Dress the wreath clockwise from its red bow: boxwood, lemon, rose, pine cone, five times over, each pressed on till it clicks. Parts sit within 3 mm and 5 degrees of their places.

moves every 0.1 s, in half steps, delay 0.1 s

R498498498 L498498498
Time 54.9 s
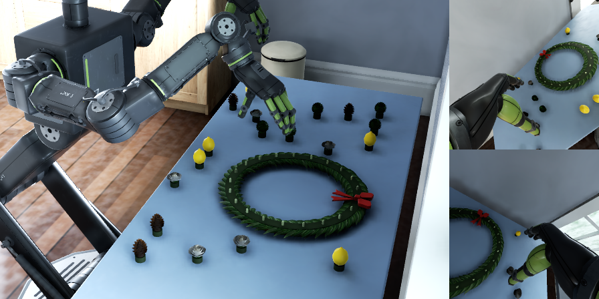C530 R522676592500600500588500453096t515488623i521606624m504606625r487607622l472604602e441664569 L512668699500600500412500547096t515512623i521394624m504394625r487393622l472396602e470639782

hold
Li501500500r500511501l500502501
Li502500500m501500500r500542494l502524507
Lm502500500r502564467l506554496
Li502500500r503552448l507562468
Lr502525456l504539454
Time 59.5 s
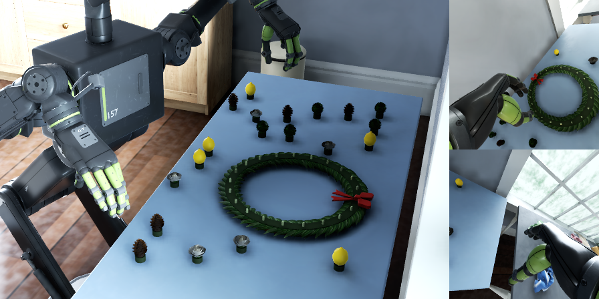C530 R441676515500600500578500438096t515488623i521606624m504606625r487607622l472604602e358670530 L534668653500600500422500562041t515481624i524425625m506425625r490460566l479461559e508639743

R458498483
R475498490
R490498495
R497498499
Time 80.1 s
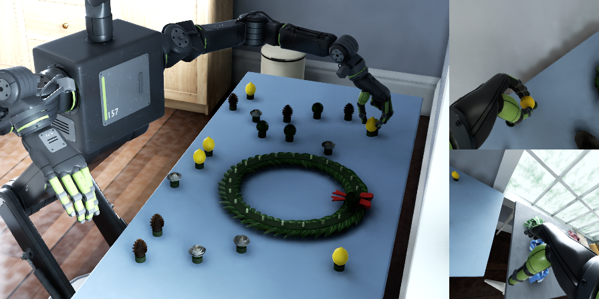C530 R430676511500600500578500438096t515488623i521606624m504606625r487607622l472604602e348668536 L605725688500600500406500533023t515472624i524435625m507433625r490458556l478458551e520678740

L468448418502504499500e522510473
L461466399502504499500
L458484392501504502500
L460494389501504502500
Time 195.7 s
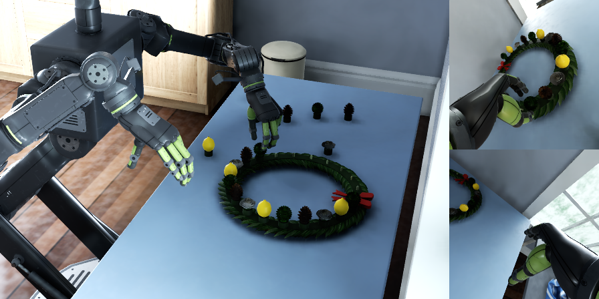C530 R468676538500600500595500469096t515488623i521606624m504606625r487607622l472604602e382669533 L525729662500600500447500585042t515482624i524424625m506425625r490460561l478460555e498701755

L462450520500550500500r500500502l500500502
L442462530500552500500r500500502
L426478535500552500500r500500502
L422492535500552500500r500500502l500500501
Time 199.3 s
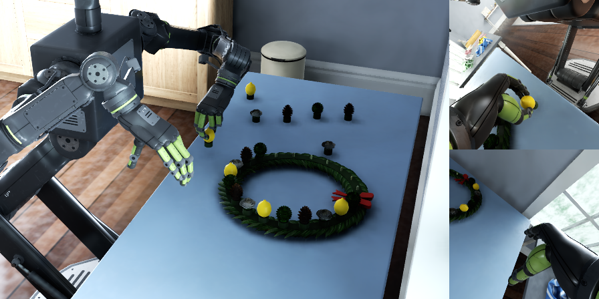C530 R468676538500600500595500469096t515488623i521606624m504606625r487607622l472604602e382669533 L490732677500600499559500581025t516474624i524434625m507434625r490459559l479460554e490698766

hold
L500496502500498500500
L500478502500490500500r500499499l500499499
L506458500500482500500
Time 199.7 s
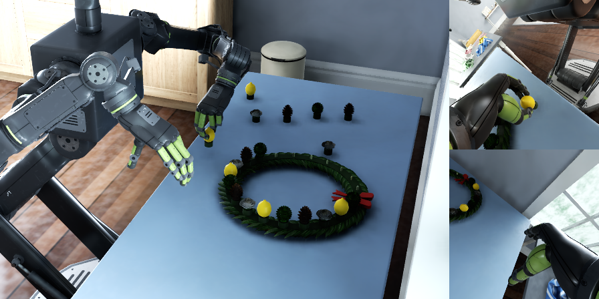C530 R468676538500600500595500469096t515488623i521606624m504606625r487607622l472604602e382669533 L490731677500600500558500582025t516474624i524434625m506434625r490459557l478459552e490698766

L522442496500478500500
L542434492500474500500
L572442485500472500500
L596458479500470500500
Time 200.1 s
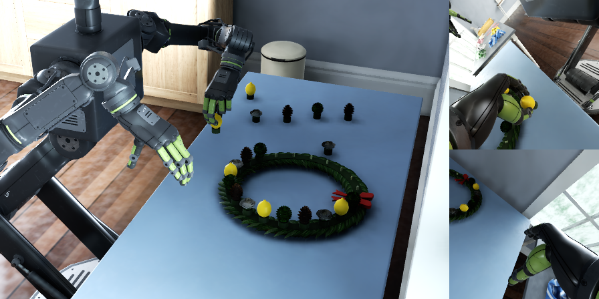C530 R468676538500600500595500469096t515488623i521606624m504606625r487607622l472604602e382669533 L497719676500600500542500591025t516474624i524434625m506434625r490458556l478458551e492694766

L608476475500470500500e532492464
L610492475500472500500t501479494i499510497m500511495r499499499
L604500477500472500500t502477493i498511497m500513495
L594506481500472498500t502474491i498512496m500514494
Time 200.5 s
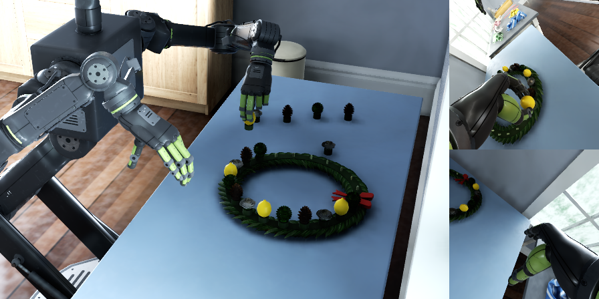C530 R468676538500600500595500469096t515488623i521606624m504606625r487607622l472604602e382669533 L521715670499600500521500598024t515474624i524434625m506434625r490458556l478458551e499693758

L574514485500474498500
L556520488500476498500
L534522494500480498500
L514520498498488498500t502478493i499510497m499512495
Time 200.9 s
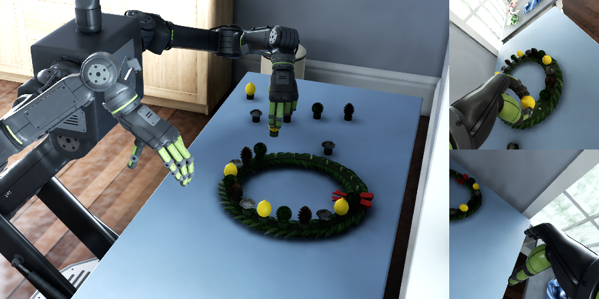C530 R468676538500600500595500469096t515488623i521606624m504606625r487607622l472604602e382669533 L536718667499600500501500600024t515474624i524435625m506434625r489457556l478458551e503694751

L504512500498494498500t501480494i499508497m499511495
Lt501483495i499507498m499510496
Lm500510496
hold
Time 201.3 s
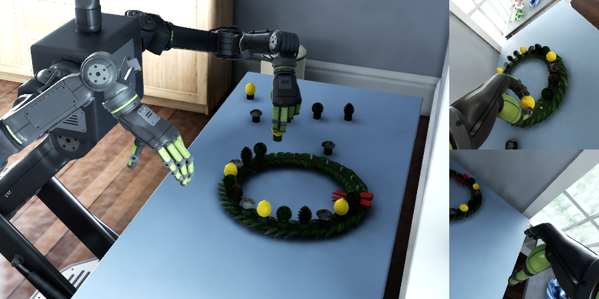C530 R468676538500600500595500469096t515488623i521606624m504606625r487607622l472604602e382669533 L537721667500600500497500600024t515474624i524434625m506434625r489457556l478458551e503695751

L498500502
L498516504
L498532504
L498538502
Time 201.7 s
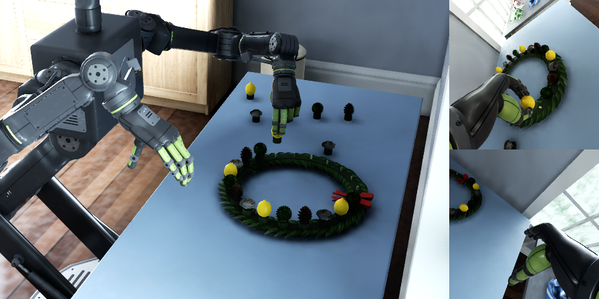C530 R468676538500600500595500469096t515488623i521606624m504606625r487607622l472604602e382669533 L537723667500600500497500600024t515474624i524434625m506434625r489457556l478458551e502696752

L498534502
L500526502
L500522502
L498518500
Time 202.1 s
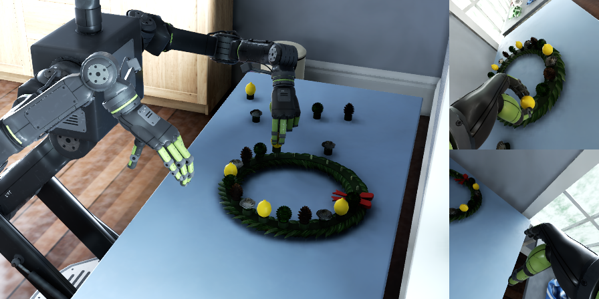C530 R468676538500600500595500469096t515488623i521606624m504606625r487607622l472604602e382669533 L537731667500600500497500600024t515474624i524434625m506434625r489457556l478458551e500699752

L498512500
L500506502
hold
hold
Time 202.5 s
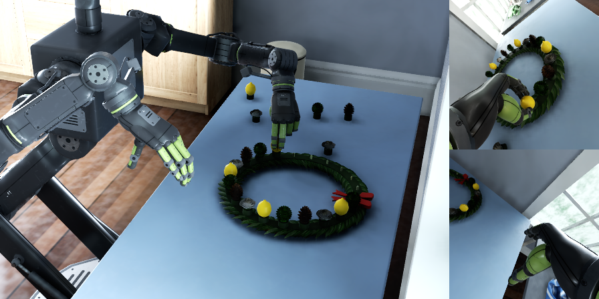C530 R468676538500600500595500469096t515488623i521606624m504606625r487607622l472604602e382669533 L537733667500600500497500600024t515474624i524434625m506434625r489457556l478458551e500700752

hold
L498506502t501480494i498509497m500511495
L498514502m500512495
L500516502
L500520502t502476492i499510497m499513495
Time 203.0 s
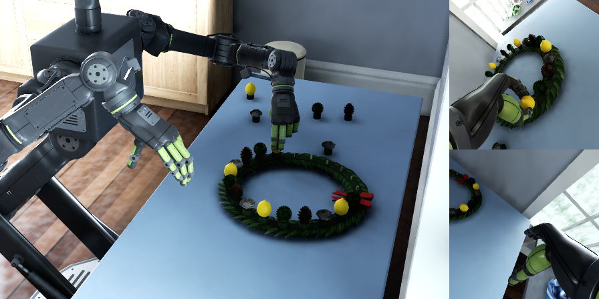C530 R468676538500600500595500469096t515488623i521606624m504606625r487607622l472604602e382669533 L537734667501600499497501600024t515474624i523435624m506434625r489457556l478458551e500700753

L500524502t502473491i498512497m499514494
L500528502t503470489i498513496m499515493
Lm500515494
hold
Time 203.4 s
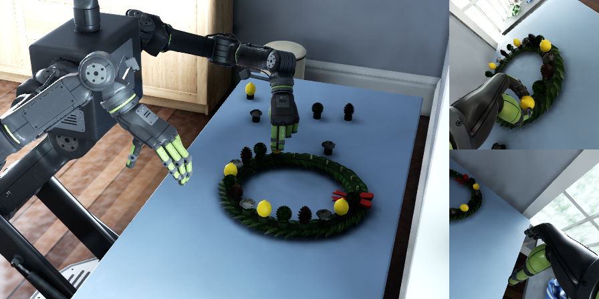C530 R467676538500600500595500469096t515488623i521606624m504606625r487607622l472604602e382669533 L537735667502600499497501600024t515474624i523435624m506435624r489457556l478458551e499701753

hold
L502512504t501484496i499507498m500508497
L500500504t499500500i499500500m499500500
L500498502t500502500i500498500m499498500
L500498502t500504500i500496500m500496500
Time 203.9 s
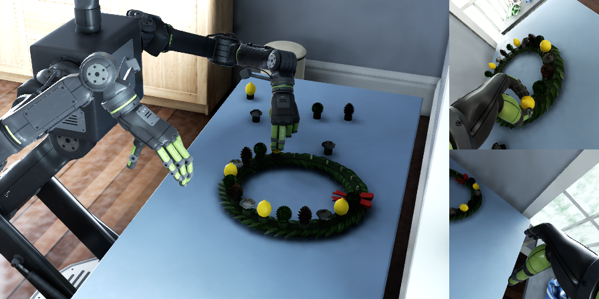C530 R468676538500600500595500469096t515488623i521606624m504606625r487607622l472604602e382669533 L537734667501600500498500600026t515475624i523434625m506434625r489457556l478458551e500701752

L500490502t500506500i500493500m500492500r500501502l500501501
L500478502t500507500i500492500m501492500r501503503l500500503e506486500
L498462502t500504501i500495501r500502506l500501504e508478502
L498448508m500498501r500501504l501503504
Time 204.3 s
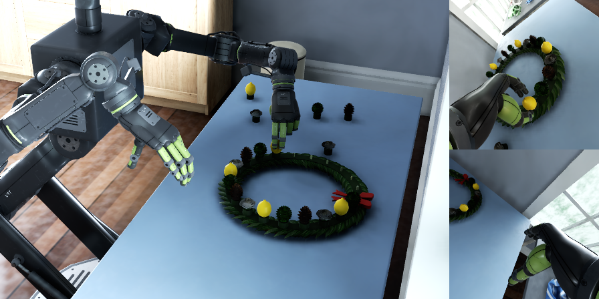C530 R468676538500600500595500469096t515488623i521606624m504606625r487607622l472604602e382669533 L537731667501600500497500600041t515482624i523426625m506426625r490459558l478459553e500699752

L494442532500498500500t500499500r500500503l501502505
L488444562500496500500t500499500r500500502
L481462592500494500500r500500502
L477482612500494502500r500500502l500500502
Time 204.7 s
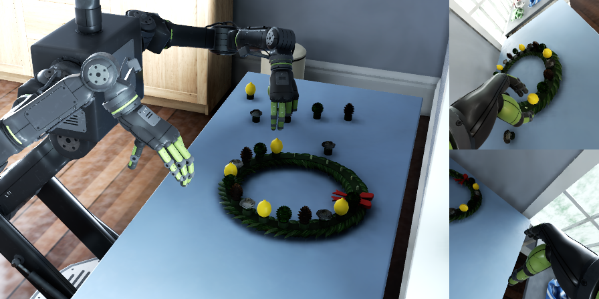C530 R468676537500600501595500469096t515488623i521606624m504606625r487607622l472604602e382669533 L536720676501600500495500600042t515482624i523425625m506425626r490460563l478461558e499694758

L477494620500494502500r500500502
L477498620r500500502
L477502618500496500500r500500502
L479504616500494500500l501500500
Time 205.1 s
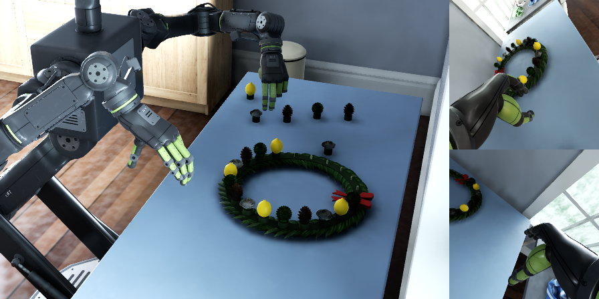C530 R468676538500600500595500469096t515488623i521606624m504606625r487607622l472604602e382669533 L531719702500600500491500600041t515482624i523425625m506425626r490460565l478461560e483686777

L479510608500494502500
L483518596500494502500
L487526574500494500500
L492530554500496500500
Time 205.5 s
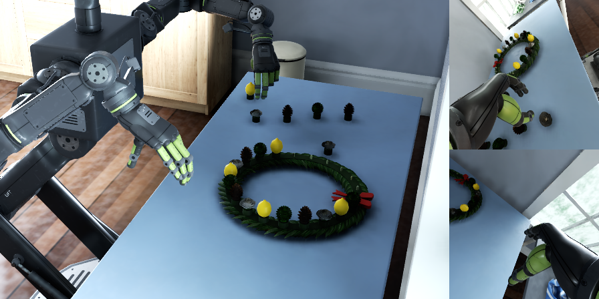C530 R468676538500600500595500469096t515488623i521606624m504606625r487607622l472604602e382669533 L526722725500600500486500599041t515482624i523425626m506425626r490460566l479461560e465669788

L496530530
L498524512500498500500
L500512504
hold
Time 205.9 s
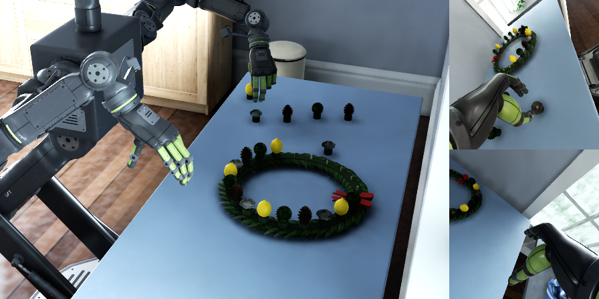C530 R468676538500600500595500469096t515488623i521606624m504606625r487607622l472604602e382669533 L525728731500600500485501599041t515482624i523425626m506425626r490460566l479461560e460663789

L500500500
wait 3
L500498498
L500498496
hold
hold
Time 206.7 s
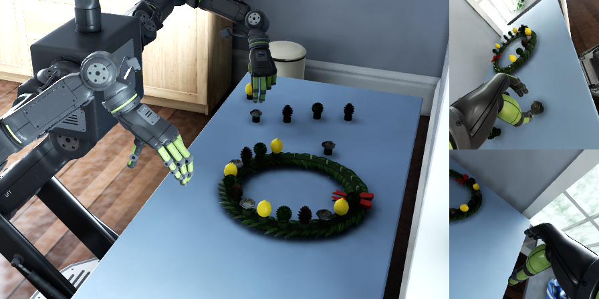C530 R468676538500600500595500469096t515488623i521606624m504606625r487607622l472604602e382669533 L525728731500600500485500599041t515482624i523425626m506425626r490460566l479461560e461664789

hold
L502520504
L502542506t500499500i500501500m500501500
L502556504t500494499i500503499m500504499r500500499l500500499
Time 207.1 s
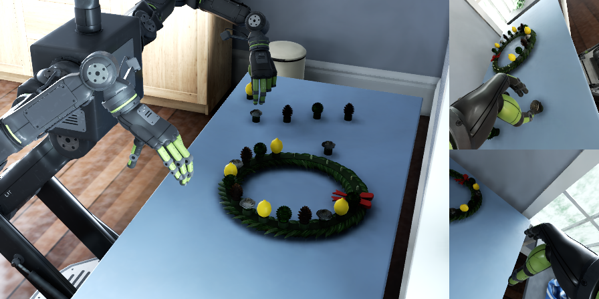C530 R468676538500600500595500469096t515488623i521606624m504606625r487607622l472604602e382669533 L525731731500600500485500599041t515482624i523425626m506425626r490460566l479461560e461664789

L502556502t500495500i500505500m500505500r500500501l500500499
L502544502t500496500i500505500m500505500r500500501l500500499
L500526500t500497500m500505500r500500501l500500501
L500510500t500497500m500505500l500500501
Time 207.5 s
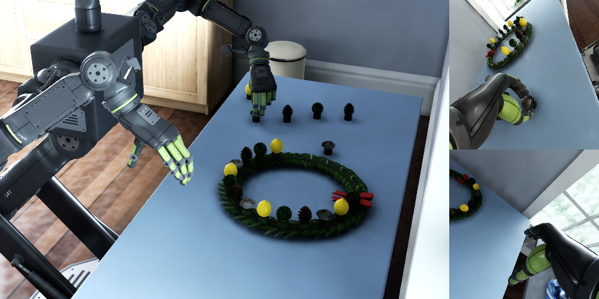C530 R468676538500600500595500469096t515488623i521606624m504606625r487607622l472604602e382669533 L526742732500600500485500599032t515477624i523430625m506430626r490460567l479461559e463668788

Lt500499500m500501500
Lt501488498i500506499m500505498r500500498l500500499
Lt502479494i499511497m500509496r500500497l501500497
Lt501480495i499509498
Lt501479494i498511497m500510496r500500497l501499497
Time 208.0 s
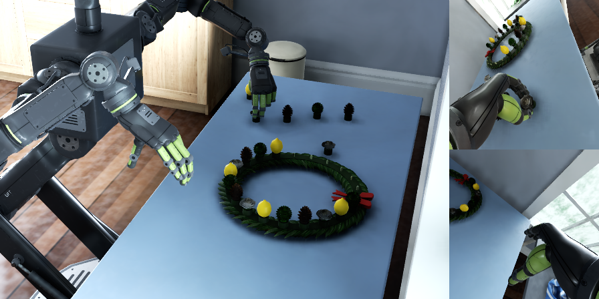C530 R468676538500600500595500469096t515488623i521606624m504606625r487607622l472604602e382669533 L526742732500600500485500599028t516475624i524432625m506432625r490460564l479461558e464668788

L498488498r500500497l501500497
L498476500t502479494m500511496r500500497
L500466500r500500497l500500498
L500462500t502478493i499512497r500500497l500500498
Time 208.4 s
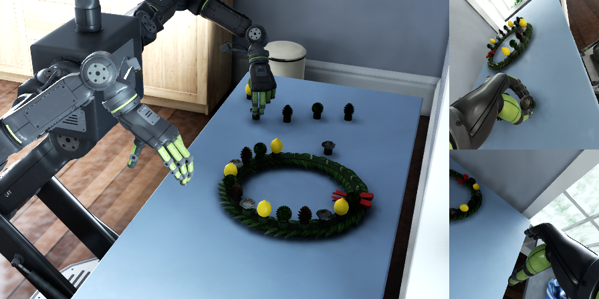C530 R468676538500600500595500469096t515488623i521606624m504606625r487607622l472604602e382669533 L525739732500600500485500599028t515475624i524432625m506432625r490460561l479461555e463667789

L500474500t502477493l500500498
Lr500499497l500499498
Lt502476493m500512496
Lt502476492l500499499
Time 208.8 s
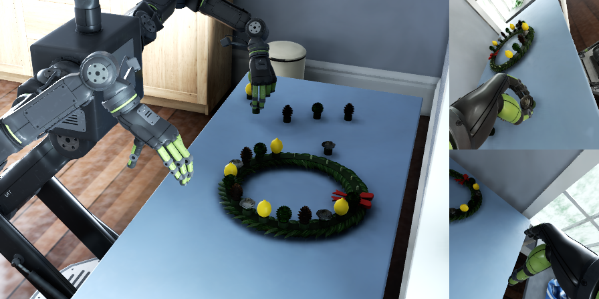C530 R468676538500600500595500469096t515488623i521606624m504606625r487607622l472604602e382669533 L525735732500600500485500599027t515475624i524432625m506432625r490460558l479460552e462665789

L502496500t503475492i498513497r500499499l500499499
L502476496i498513496m500513495
L502454492t503474491r499499499l500499499
L508438476i497514496r499498499
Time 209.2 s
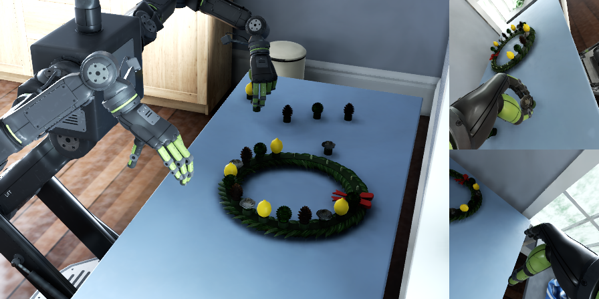C530 R468676538500600500595500469096t515488623i521606624m504606625r487607622l472604602e382669533 L526731731501600500485500599027t515475624i525433625m507432625r490459557l478459551e462665789

L516432454t503473491m499514495
L527444422502500502500
L539462398e586590461
L545480384
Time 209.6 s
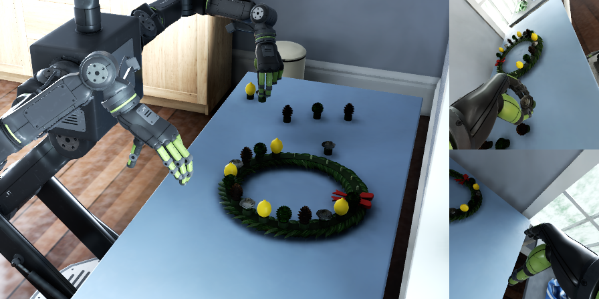C530 R468676538500600500595500469096t515488623i521606624m504606625r487607622l472604602e382668533 L530719718500600500485500599027t516474624i524432625m506432625r490457556l478458551e468672787

L545490380
L543498380
L543498382
L539500390
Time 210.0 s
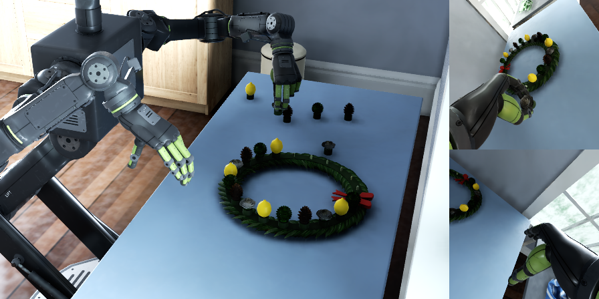C530 R468676538500600500595500469096t515488623i521606624m504606625r487607622l472604602e382669533 L541718692499600500484500599027t516475624i524432625m506432625r490457556l478458551e489689771

L535506402
L527512422
L518518442
L512522466
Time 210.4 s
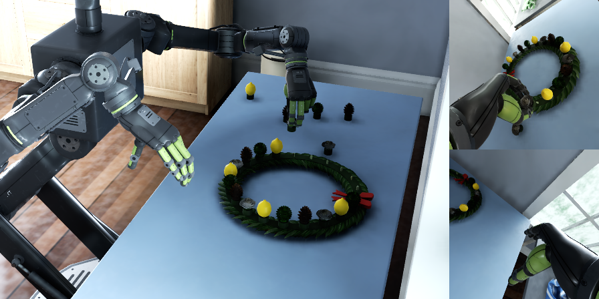C530 R468676538500600500595500469096t515488623i521606624m504606625r487607622l472604602e382669533 L548720671499600500484499599027t516474624i524432625m506432625r490457556l478458551e503694752

L506520486
L500512498
hold
L498498502500500498500
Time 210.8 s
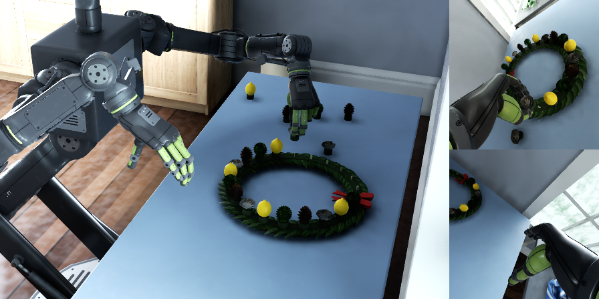C530 R468676538500600500595500469096t515488623i521606624m504606625r487607622l472604602e382669533 L549724668499600500484500599027t516474624i524432625m506432625r490457556l478458551e504696748

hold
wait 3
L498498504
hold
hold
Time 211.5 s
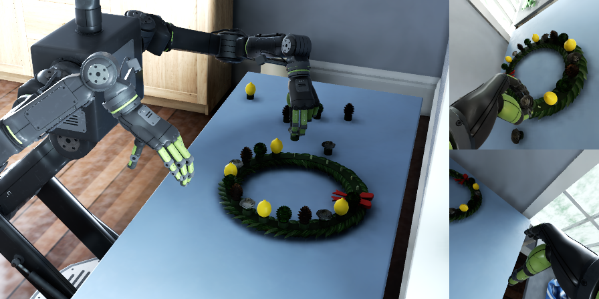C530 R468676538500600500595500469096t515488623i521606624m504606625r487607622l472604602e382669533 L549723668500600500484500599027t516474624i524432625m506432625r490457556l478458551e504696748

hold
L496516500
L496532500
L498538500
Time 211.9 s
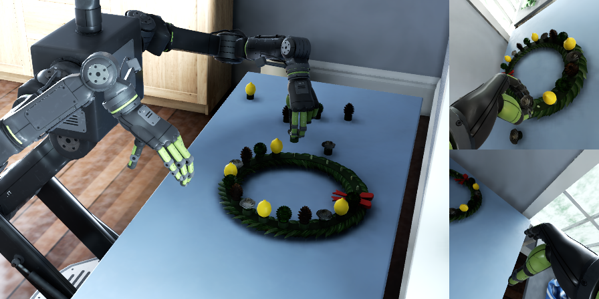C530 R468676538500600500595500469096t515488623i521606624m504606625r487607622l472604602e382669533 L549726668500600500484500599027t516474624i524432625m506432625r490457556l478458551e504696748

L500534500
L498528502
L498520502
L498516502
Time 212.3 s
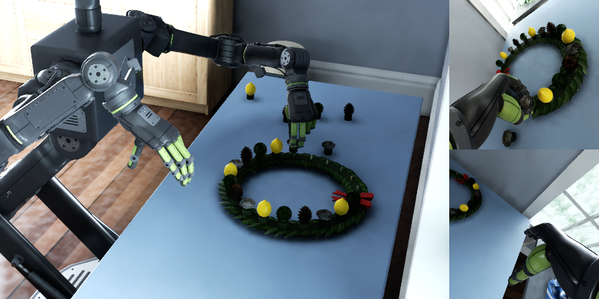C530 R468676538500600500595500469096t515488623i521606624m504606625r487607622l472604602e382669533 L549733668500600500485500599027t516475624i524432625m506432625r490457556l478458551e502700749

L498514502
hold
hold
hold
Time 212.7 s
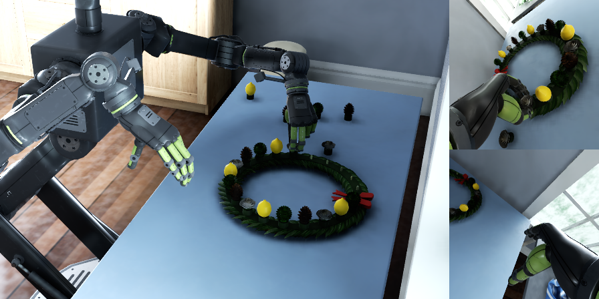C530 R468676538500600500595500469096t515488623i521606624m504606625r487607622l472604602e382669533 L549736668500600500485500599027t516474624i524432625m506432625r490457556l478458551e502701749

L498510502t502470489i498516495m500514495
L498522502t502469489i498517495
L498524500t502469488m500515494
L498526502
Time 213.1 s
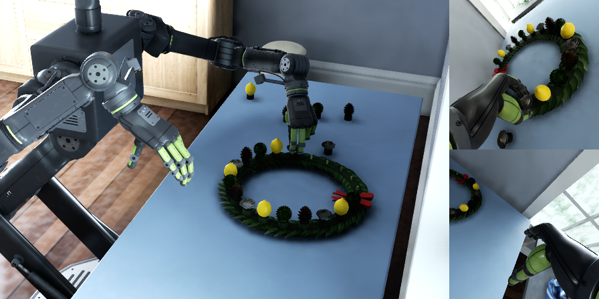C530 R468676538500600500595500469096t515488623i521606624m504606625r487607622l472604602e382669533 L549738668501600500484500599027t515474624i524433625m506432625r490457556l478458551e501702749

L496526502500500502500
hold
hold
L498510502t502483496i499508498m500508498
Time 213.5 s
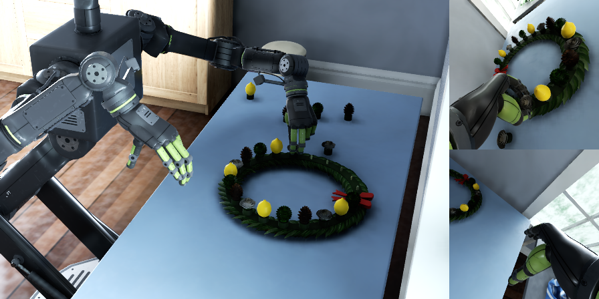C530 R468676538500600500595500469096t515488623i521606624m504606625r487607622l472604602e382669533 L549738668501600499484501599027t514475624i524434625m506433625r490457556l478458551e501702749

L498498502t501500500i500500501m500501500
L498498502t500502500i500498500m500498500
L496498502t500504500i500496500m500496500
L496490502t500505500i500493499m500493500r500501502l500501501
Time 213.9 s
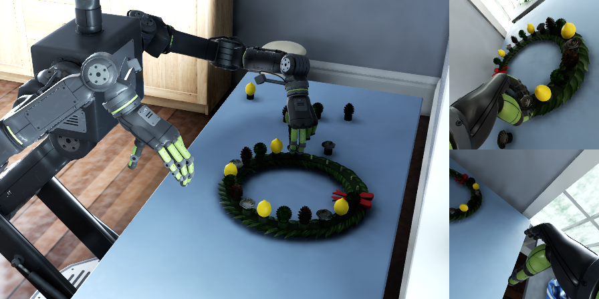C530 R468676538500600500595500469096t515488623i521606624m504606625r487607622l472604602e382669533 L549738668500600500484500599031t514478624i524432626m506431625r490457556l478458551e501702749

L498478502t501505500i500493500m500493500r501503503l501503503
L500458502t501503500m500496500r500502506l501502505
L498444506t501501500i499499500r500501504e510472504
L498434526m500501500r500500503l500500502
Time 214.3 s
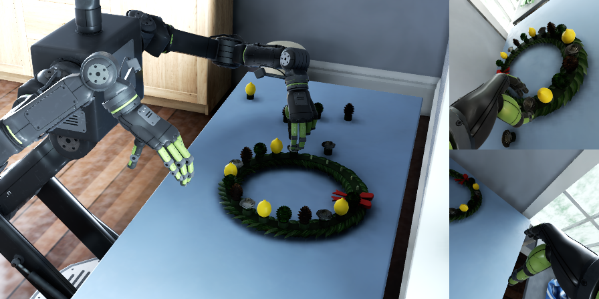C530 R468676538500600500595500469096t515488623i521606624m504606625r487607622l472604602e382669533 L549731668500600500484500599043t515482624i524425625m506424625r490460560l479461554e502700749

L500432552r500500502l500500503
L499448584500498500500r500500502
L499470610r500500502l500500503
L501488624500498500500r500500502
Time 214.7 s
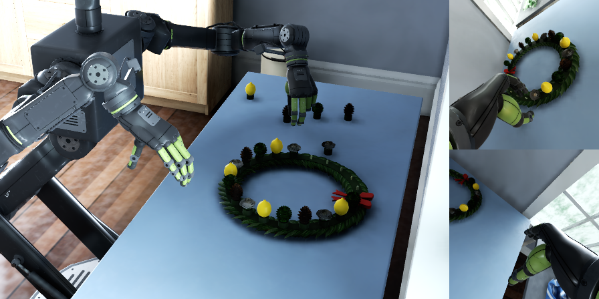C530 R468676538500600500595500469096t515488623i521606624m504606625r487607622l472604602e382669533 L549719681500600500483500599042t515482624i523425625m506425625r490460563l478461558e500693756

L503496624r500500502
L501502622r500500502l501500501
L501504620500498500500
L501510612e454470546
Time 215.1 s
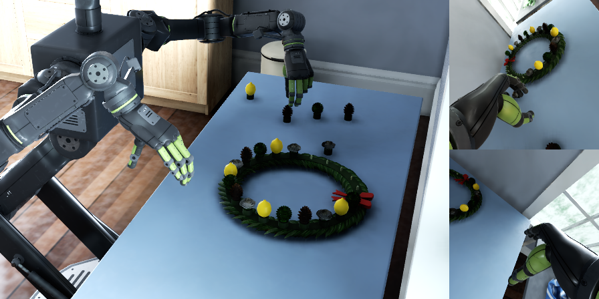C530 R468676538500600500595500469096t515488623i521606624m504606625r487607622l472604602e382669533 L549719709501600500482501598042t515482624i523425625m506425625r490460566l479461559e489689771

L501516598
L501524576500498500500
L500532554
L500528530
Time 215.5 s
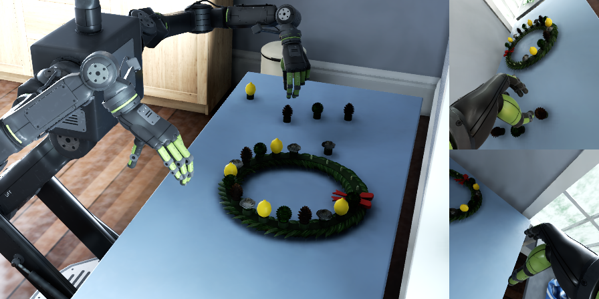C530 R468676538500600500595500469096t515488623i521606624m504606625r487607622l472604602e382669533 L550723729501600499480501598042t515482624i523425625m506425625r490460566l479461560e480684779

L500522514
L500512504
hold
L500500498500498500500
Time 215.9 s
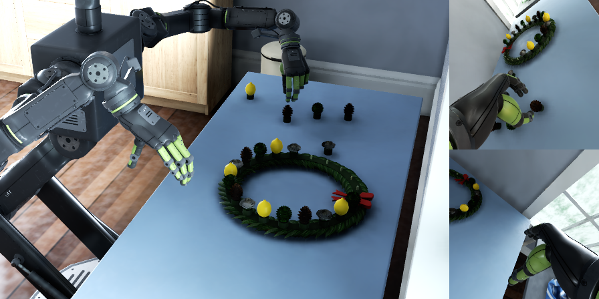C530 R468676538500600500595500469096t515488623i521606624m504606625r487607622l472604602e382669533 L550728732500600500480500598042t515482624i523425625m506425625r490460566l479461560e478684780

hold
L498498500
L498500500
L500516500
L500534502
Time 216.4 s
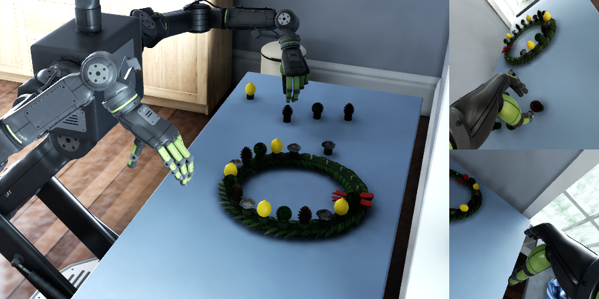C530 R468676538500600500595500469096t515488623i521606624m504606625r487607622l472604602e382669533 L550728732500600500480500598042t515482624i523425625m506425625r490460566l479461560e478684780

L500548502t500493500i500503500m500503500r500500499l500500499
L498552500t500496500i500504500m500504500r500500501l500501500
L498540500t500496500i500504500m500505500r500500501l500500501
L500522500t500497500i500504500m500505500r500500501l500500501
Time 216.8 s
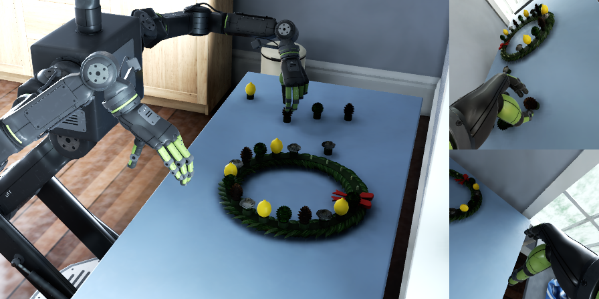C530 R468676538500600500595500469096t515488623i521606624m504606625r487607622l472604602e382669533 L549738732500600500480500598036t515478624i523428625m506427625r490460566l479461559e478687780

L500508500i500504500m500504500
Lt500497500i500504500m501505500
Lt500502500i500504500m501500500
Lt500496499i500502499m500502499r500500499l500500499
